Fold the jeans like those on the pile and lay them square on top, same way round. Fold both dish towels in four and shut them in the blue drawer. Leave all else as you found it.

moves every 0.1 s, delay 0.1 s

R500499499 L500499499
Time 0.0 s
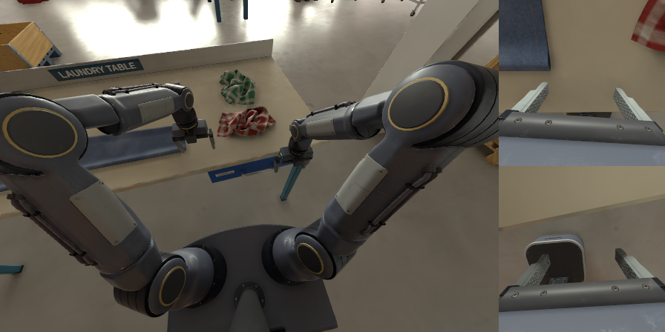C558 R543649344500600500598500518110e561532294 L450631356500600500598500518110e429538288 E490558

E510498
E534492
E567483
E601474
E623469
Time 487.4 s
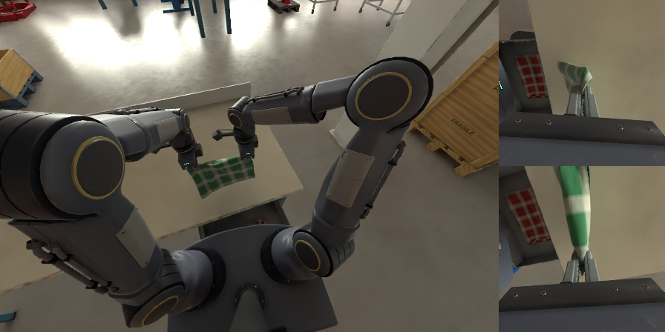C558 R497635346500600500480500598008e552537308 L450635336500600500480500598004e455531272 E488557

B494499501
B485497503
L501498498 B475496505
B465494506
B455492508
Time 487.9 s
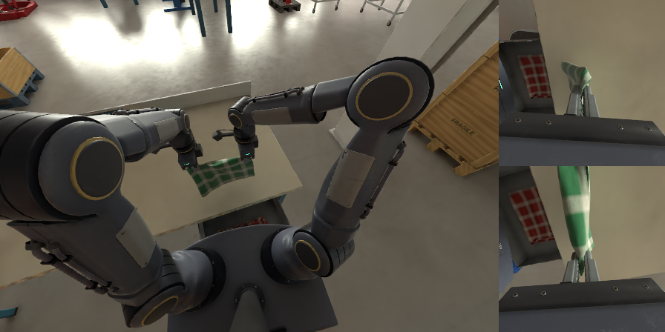C558 R497635345500600500480500598008e553537305 L450635336500600500480500598004e456531269 E488557

B448491510
B442490511
B435489512
B432488513
B429487514
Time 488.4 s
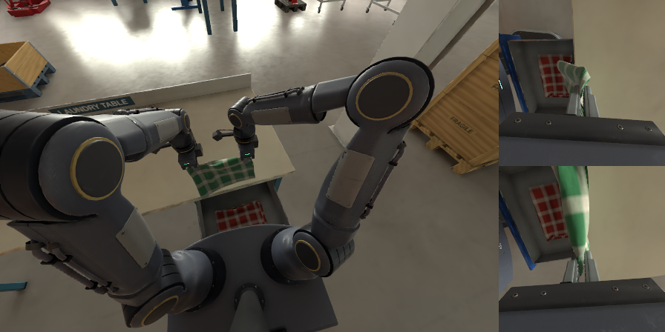C558 R497635345500600500480500598008e554537304 L450635336501600500480500598004e456531268 E488557

B429487514
B429487513
B433488512
B436489512
B441490512
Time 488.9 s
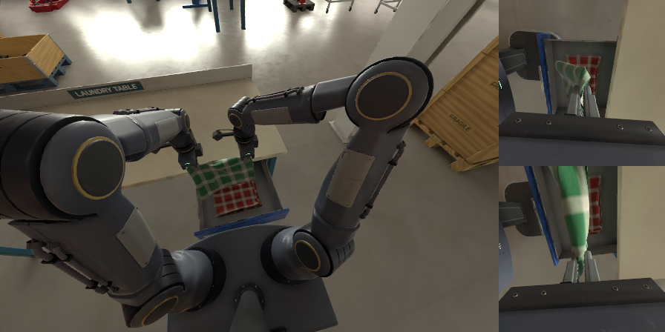C558 R496635346500600500480500598008e553537305 L450635336500600500480500598004e456531269 E488557

B449491510
B455492508
B464494506
B475496505
B486498503
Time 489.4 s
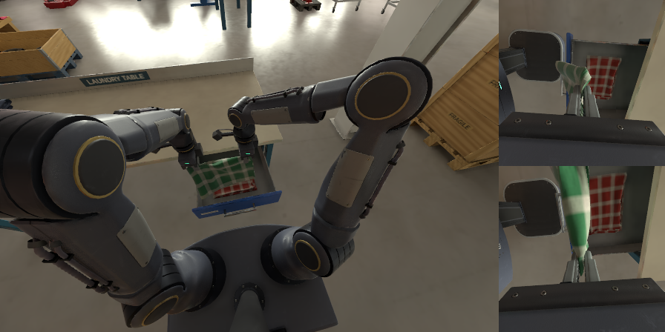C557 R496635346500600500480500598008e552537308 L450635337500600501480500598004e455531272 E488557

hold
hold
hold
hold
hold
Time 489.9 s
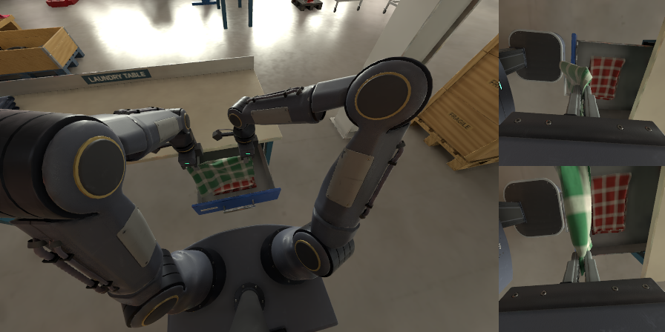C558 R497635346500600500480500598008e553537308 L450635336501600500480500598004e455531272 E488557

hold
hold
hold
hold
hold
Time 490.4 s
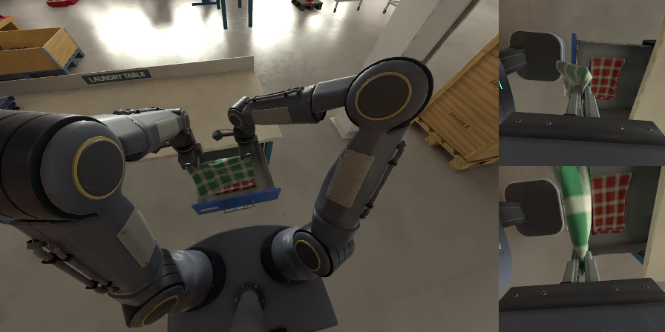C558 R497635346500600500480500598008e552537308 L450635336500600500480500598004e455531272 E488557

hold
hold
hold
hold
hold
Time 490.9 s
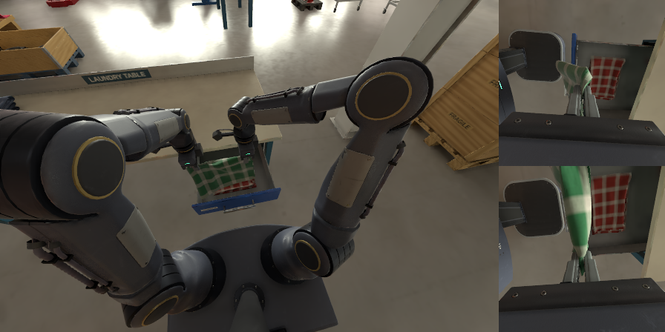C558 R497635346500600500480500598008e552537308 L450635336500600500480500598004e455531272 E488557

hold
hold
hold
hold
hold
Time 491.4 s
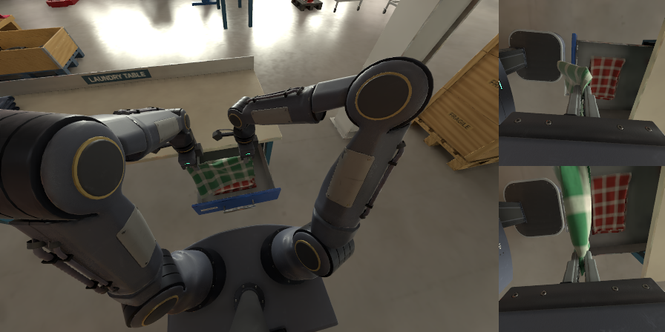C558 R497635346500600500480500598008e552537308 L450635336500600500480500598004e455531272 E488557

hold
hold
hold
R503503502500501500500 L502504504500501500500
R506508506500502500500 L505508510500502500500
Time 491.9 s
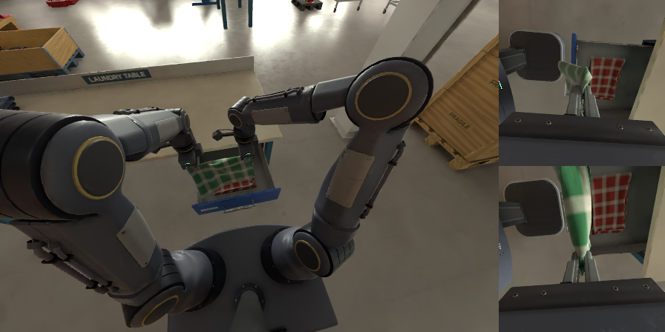C558 R497635346500600500480500598008e553537308 L450635336500600500480500598004e455531273 E488557

R508515510500504500500 L508514517500504500500
R509518512500505500500 L509518519500505500500
R509521511500505500500 L508522519500505500500
R508522508501505500500 L506523517501505500500
R505524504501505500500 L504524513501505500500
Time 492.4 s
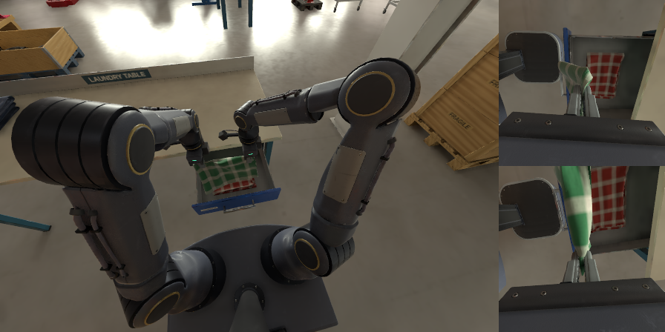C558 R501644351500600500487500599008e551540313 L454644345500600499487501599004e460537285 E488557

R503525502501505500500 L502525511501504500500
R501526501500504500500 L501526509501504500500
R500528500500504500500 L501527508500504500500
R501530500500504500500 L500529506500504500500
R501529499500504500500 L500529505500504500500
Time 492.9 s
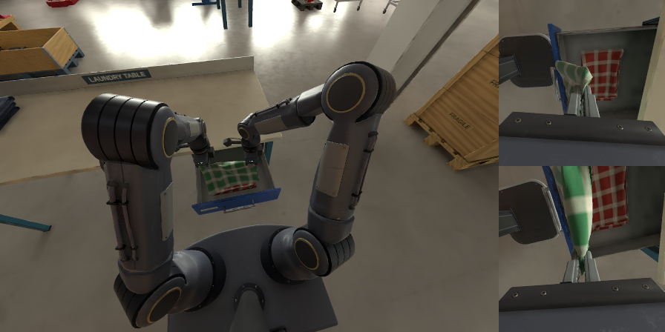C558 R502658353500600500495500600008e546545320 L455658351500600500495500600004e461545297 E488557

R501530499500503500500 L501531503501503500500
R500530500 L501530503501502500500
R501530501501501500500 L500530501
R501529501 L500530501
R500529501 L500530500
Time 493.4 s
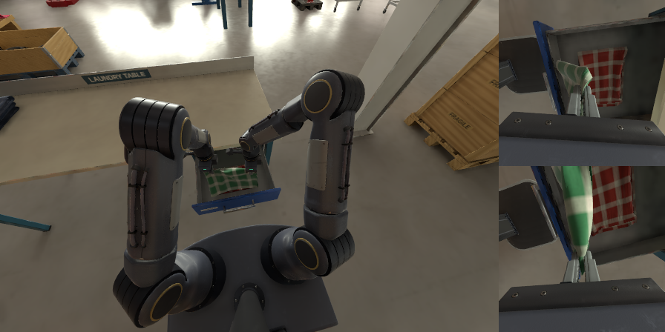C558 R502674353500600500499500600008e540553328 L455674353500600500499500600004e462554306 E488557

R500528503501499500500 L500528502501499500500
R499526508502498500500 L499525506502498500500
R498524514503497500500 L497524510503497500500
R496521520504496501500 L496521514504497500500
R496521523504496501500 L496521516504496500500
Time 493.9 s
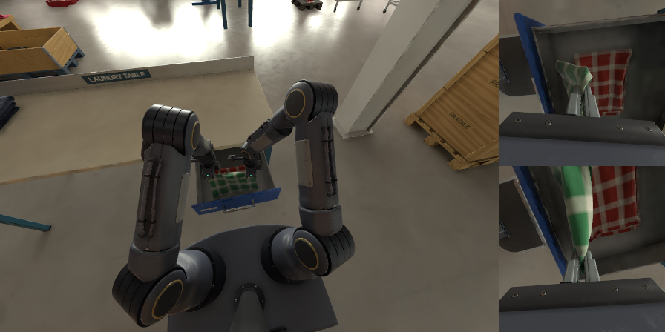C558 R502688358500600503496497600008e534563335 L454688356500600503496497600004e462564314 E488557

R496519523504496500500 L497519516505496500500
R495518523504496500500 L496518516505496500500
R495517524505496500500 L496517517504496501500
R495518524505497501500 L496517518504496501500
R496518524504497501500 L496517518504497501500
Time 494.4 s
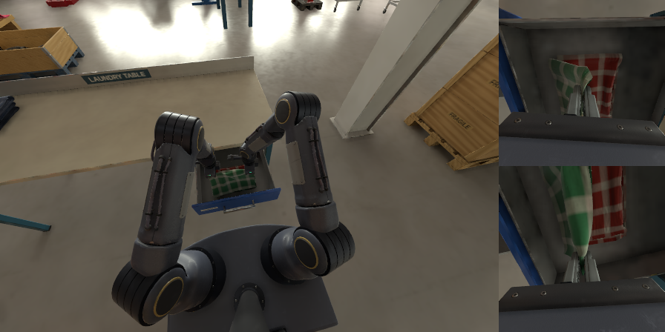C558 R499698371499599510489490599008e530573340 L453698365499600509489490599004e462573320 E488557

R496518524504497501500 L496518518505497500500
R495518523505496500500 L496518518505496500500
R495518523505496500500 L496519518505496500500
R495520522505497501500 L496520518505497501500
R496520521506498501500 L496520517506498501500
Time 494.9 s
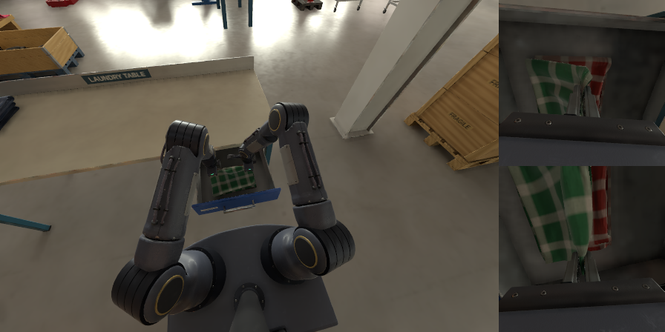C558 R497708383497599517483483597008e528585345 L451708375497598517483483597004e461585325 E488557

R496521520506498501500 L496521517506498501500
R495521519506498501500 L496521517506498501500
R497518515505499501500 L497518514505499501500
R498512509504500501500 L498512509504500501500
R499505504503500501500 L499505504
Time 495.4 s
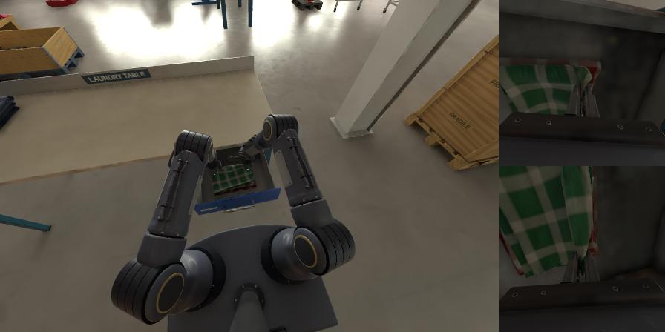C558 R495719392495597526481474595008e524595346 L449719383495597525480474595004e461596327 E488557

L500501500
L500499499501500500500
hold
hold
R500498500501500500514 L500499501501500500518
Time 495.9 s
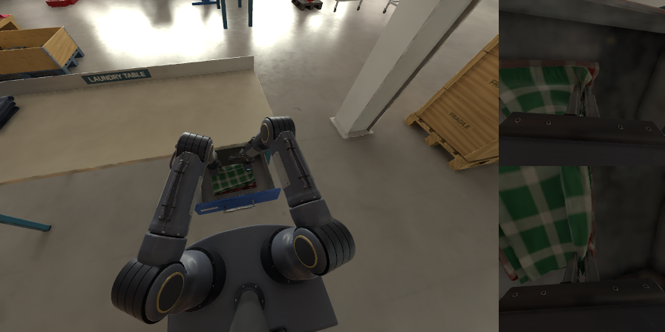C558 R495720393494596527481472594008e523596346 L449720384495596527480472594004e461596328 E488557

R499498502502500500526 L499498502502500501530
R499498504503500500500 L499498503504500501500
R499498505504500500536 L499498504505500501538
R499497505505500501500 L499497505505500501500
R498497505505500501500 L499497506504500501500
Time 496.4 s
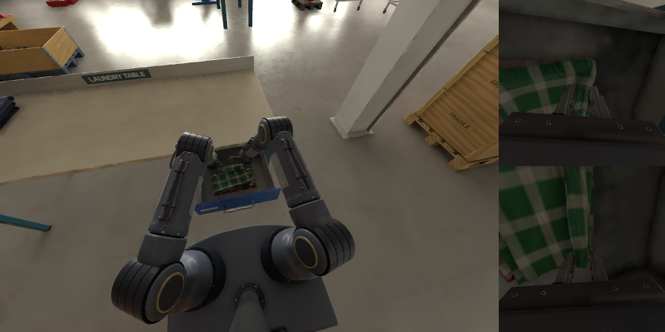C558 R494719395494595532481468593038e519595345 L448719386493594532481467592041e461596328 E488557

R499498504504500501500 L499498504503500501500
R499498502 L499499503503500501500
R500498501501500500500
hold
hold
